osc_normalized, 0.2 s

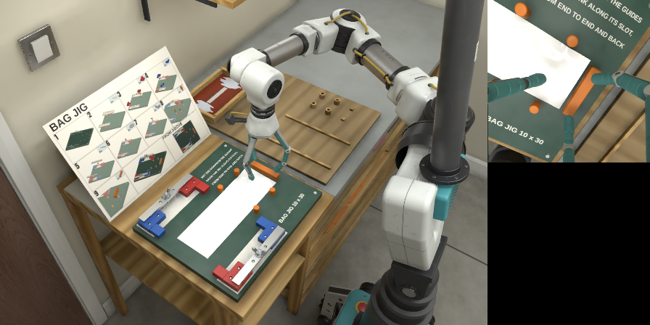R 474 -43 59, 0 0 -100, -8 -100 0, 70, tips 0 -41 200, 36 21 200, -36 21 200. Base. Camera 56 705 1004, 36 -57 -73, -85 -53 -1

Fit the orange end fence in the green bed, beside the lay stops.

[-0.004, 0.002, -0.050, 0.000, 0.000, 0.000, 0.20, 0.000, 0.000, 0.000, 0.000, 0.000, 0.000, 0.000, 0.000, 0.000, 0.000, 0.000, 0.000]
